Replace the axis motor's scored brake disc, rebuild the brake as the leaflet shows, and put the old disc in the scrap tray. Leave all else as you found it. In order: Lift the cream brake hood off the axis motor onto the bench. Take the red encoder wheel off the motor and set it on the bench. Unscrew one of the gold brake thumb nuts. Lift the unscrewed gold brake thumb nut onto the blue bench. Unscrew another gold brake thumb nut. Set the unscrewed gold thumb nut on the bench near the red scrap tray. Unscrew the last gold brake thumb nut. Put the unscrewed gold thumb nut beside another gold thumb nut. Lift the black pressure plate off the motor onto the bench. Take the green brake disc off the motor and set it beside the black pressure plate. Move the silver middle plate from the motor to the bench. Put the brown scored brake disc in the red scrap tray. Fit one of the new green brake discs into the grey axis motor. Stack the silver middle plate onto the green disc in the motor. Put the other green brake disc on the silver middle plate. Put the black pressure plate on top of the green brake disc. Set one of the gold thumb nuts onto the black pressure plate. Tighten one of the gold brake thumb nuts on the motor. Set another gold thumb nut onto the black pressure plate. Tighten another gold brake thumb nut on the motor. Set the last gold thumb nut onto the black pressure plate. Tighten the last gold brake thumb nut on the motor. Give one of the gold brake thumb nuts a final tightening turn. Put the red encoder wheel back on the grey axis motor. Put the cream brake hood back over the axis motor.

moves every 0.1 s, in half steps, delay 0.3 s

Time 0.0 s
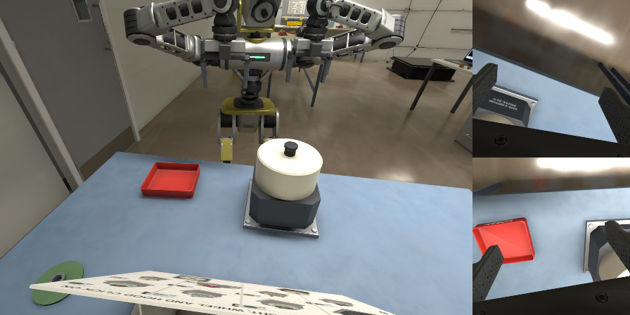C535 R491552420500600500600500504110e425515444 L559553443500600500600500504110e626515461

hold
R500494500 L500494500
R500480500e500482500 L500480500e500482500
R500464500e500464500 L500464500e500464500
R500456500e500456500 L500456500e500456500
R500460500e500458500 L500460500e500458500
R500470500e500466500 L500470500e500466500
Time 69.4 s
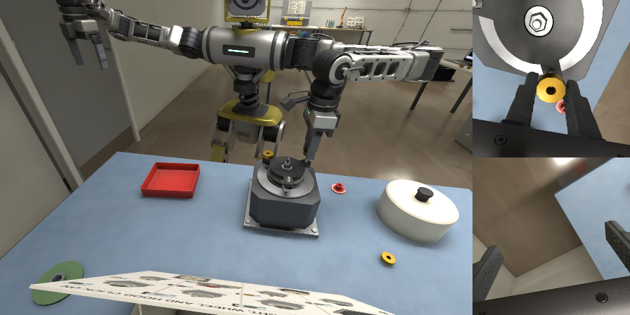C535 R381544439500600500590500456110e382521505 L549578371499600500508500600029e615527401

hold
L465500501500528500500
L430500502500556500500
L406500506499572498500e434482438
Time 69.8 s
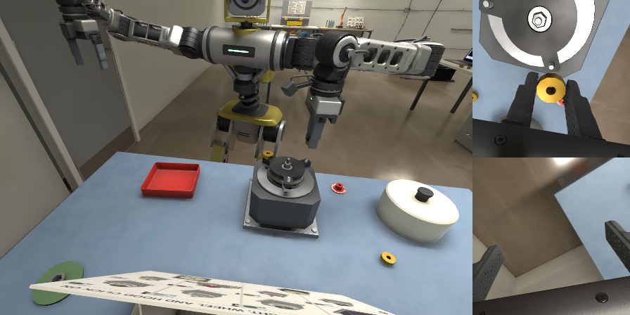C535 R381544440500600500590500456110e382521505 L548572372500600500508500600029e614526400

L397502507498578501500e422480439
L395500506498582501500e414484441
L395502506500584500500e407492446
L392506506501584502500e403494453
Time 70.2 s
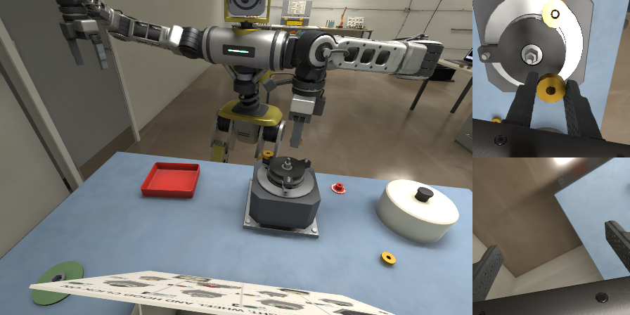C535 R381544439500600500590500456110e382521505 L536572372500600501542499591029e605524392

L395512506499584503500e404500462
L402528507498586501500e407510470
L412546504498586501500e417520478
L433572503500586500500e435534485
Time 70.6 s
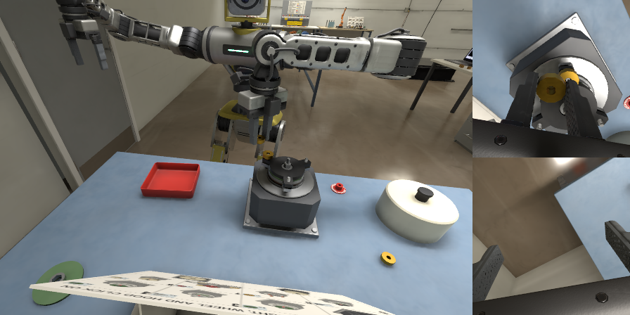C535 R381544439500600500590500456110e382521505 L512572374500600500587500549029e584521380

L451590501501582502500
L468600502499566503500
L479604501498548501500
L488606500498530501500
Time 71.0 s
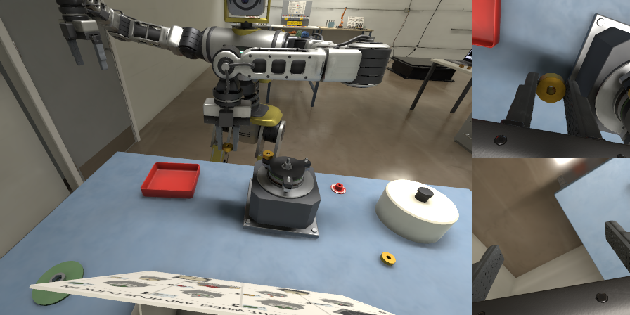C535 R381544440500600500590500456110e382521505 L494582376500600500599500486029e566525375

L494602499498516501500e485544503
L497586499
L500568500
L500550500500500500500
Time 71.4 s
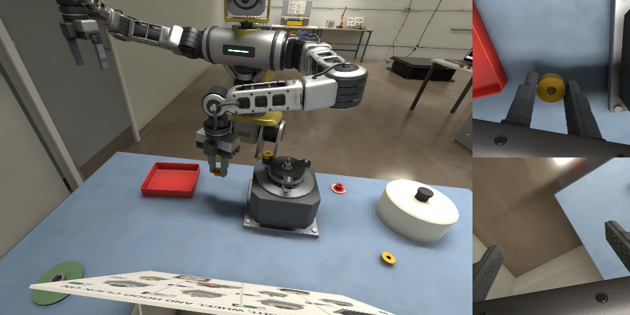C535 R381544440500600500590500456110e382521505 L488602376500600500587500451029e559537375

L502536499
L502520499
hold
hold
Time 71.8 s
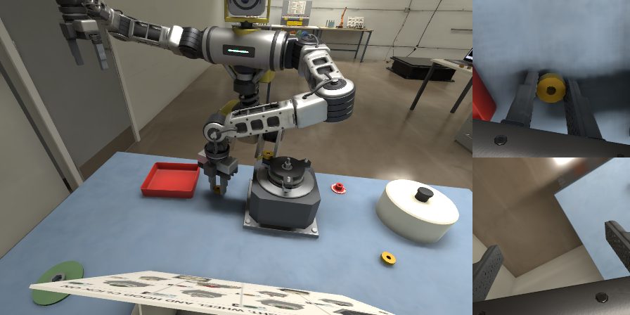C535 R381544440500600500590500456110e382521505 L488620376500600500585500447029e557544376

hold
L500498500500500500515
hold
L500500500
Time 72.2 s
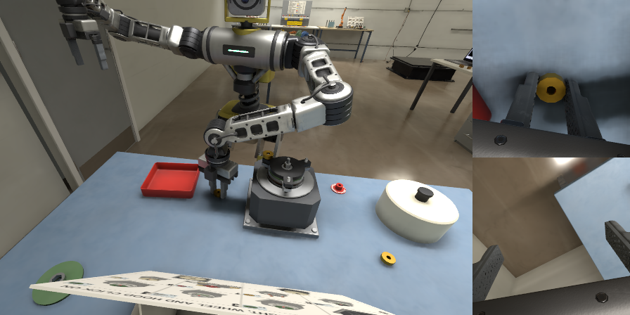C535 R381544440500600500590500456110e382521505 L488623376500600500585500447029e557546376

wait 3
L500464500
L500428500
L502404499500508500500
L504396500500522500500e516440495
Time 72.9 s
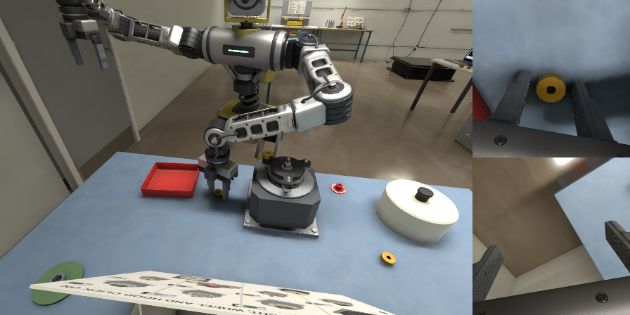C535 R381544440500600500590500456110e382521505 L488623376500600500585500447044e557546376

L510398501500550500500
L513408501500576500500
L514426500502588499500
L516442499501592497500
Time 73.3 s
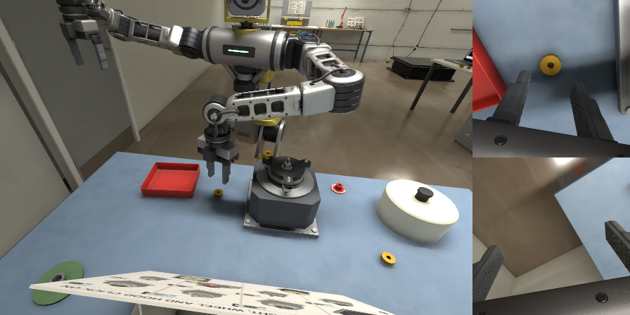C535 R381544440500600500590500456110e382521505 L488607376499600500582500443044e559536375

L516454499499596498500
L519458500500596500500e517478504
L522462500500596500500e519480504
L522464500500596500500e519486504
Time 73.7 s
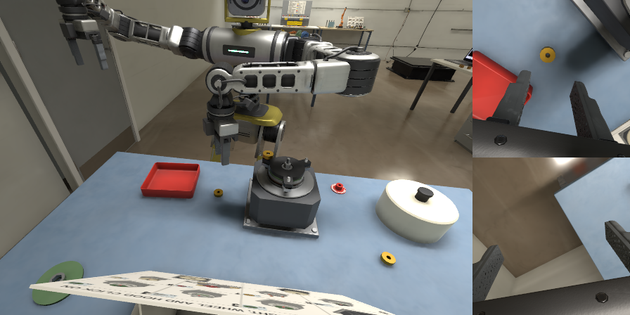C535 R381544440500600500590500456110e382521505 L491587376500600500531500405044e563528375

L523470499500594500500e522488505
L528474499500594500500
L535478499500596500500
L539484498500596500500
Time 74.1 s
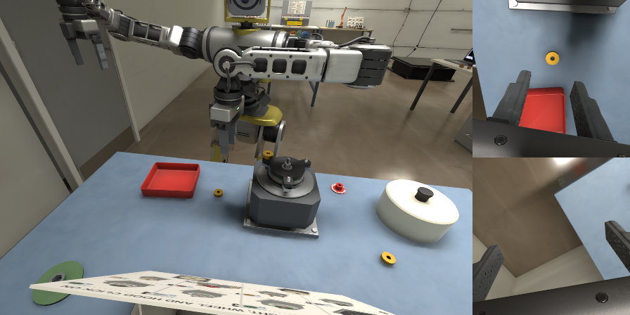C535 R381544440500600500590500456110e382521505 L496578376500600500460500409044e568524376

L542488499500596500500
L543492501500594500500e539498513
L543494501498594501500
L544496498498596501500
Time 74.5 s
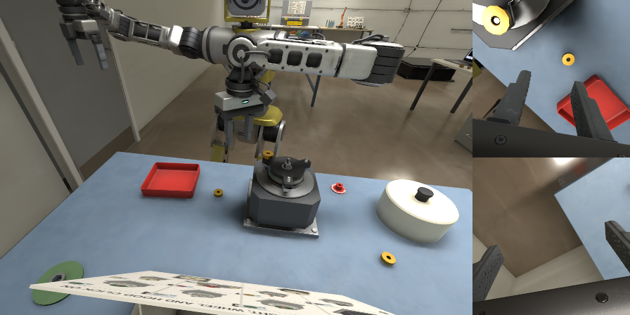C535 R381544440500600500590500456110e382521505 L502574376500600500414500449044e575524377

L544498498499596498500
L545502499499594498500
L542512499500592500500e541508519
L539524498500582500500
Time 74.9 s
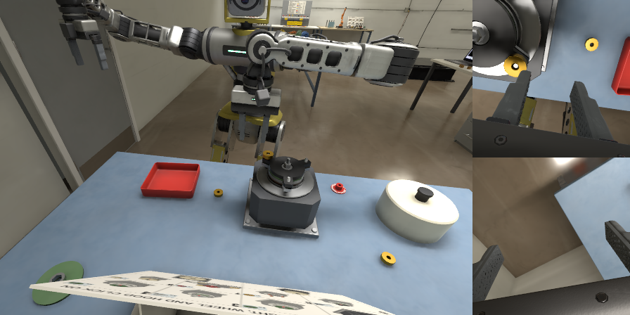C535 R381544440500600500590500456110e382521504 L512572375499600500404499527044e585525380

L524540501500552500500
L510550501500520500500
L502548499
L500538500
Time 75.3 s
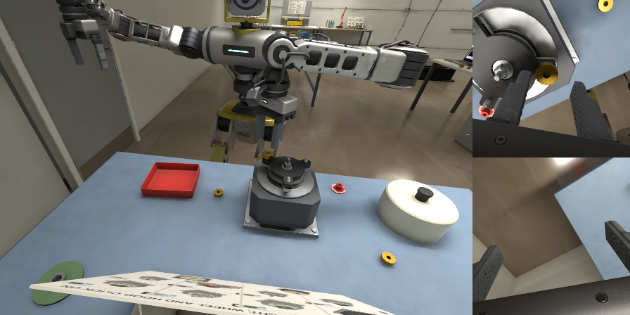C535 R381544440500600499590500456110e382521505 L522574375499600500442500581044e593527383

L498520501500500500500
hold
hold
hold
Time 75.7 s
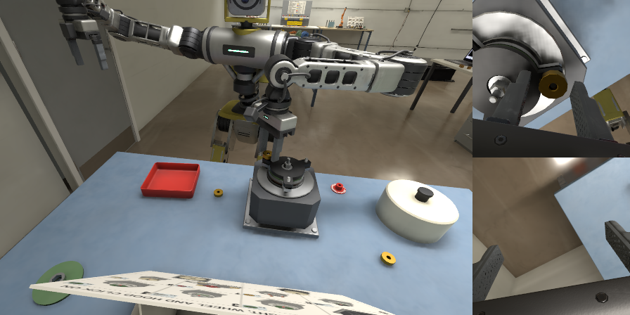C535 R381544440500600500590500456110e382521505 L523583375500600500449500586044e595532384

L502500499500500500476
hold
hold
L501500497
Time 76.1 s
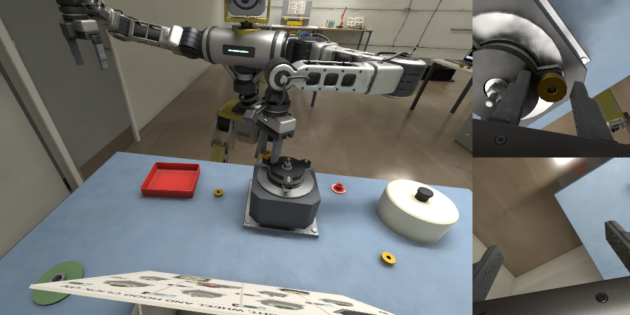C535 R381544440500600500590500456110e382521505 L523585375500600500449499586038e595532384

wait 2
L501500497499450498500
L501500497499400498500
L501500497500380500500e502494499
L502500499500378500500
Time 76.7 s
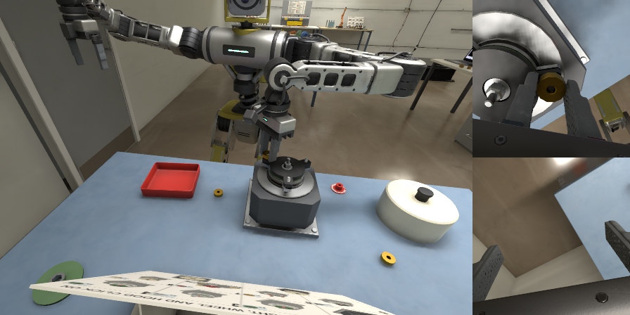C535 R381544440500600500590500456110e382521505 L523585375499600501450499586029e594532384

L502500499500378500500
L502500499500380500500
L502500499500380500500e502498499
L501500497500380500500
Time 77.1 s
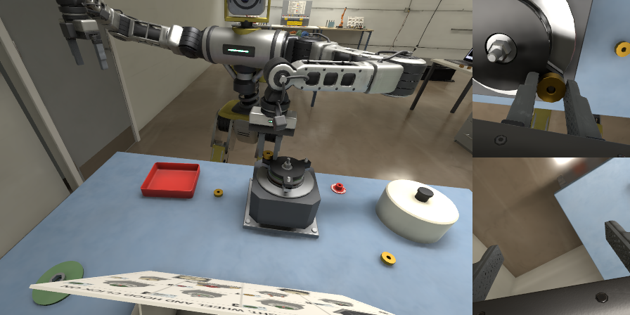C535 R381544440500600500590500456110e382521505 L523585375500600500401500512028e594531384

L501500497500380500500
L501500497500380500500e502498499
L501500497500380500500
L501500497500382500500
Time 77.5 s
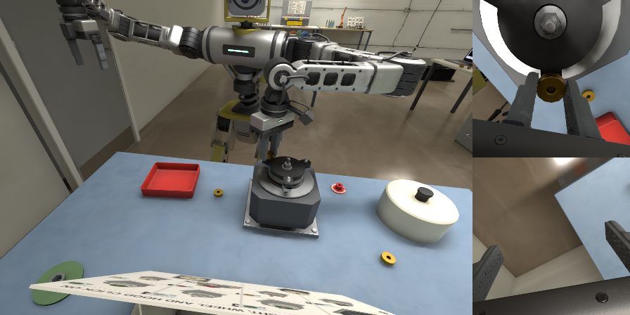C535 R381544440500600500590500456110e382521505 L523585375500600500429500430028e594532384

L501500497501382502500e502498499
L501500497501380502500
L501500497500380500500
L501500497500380500500e499496498
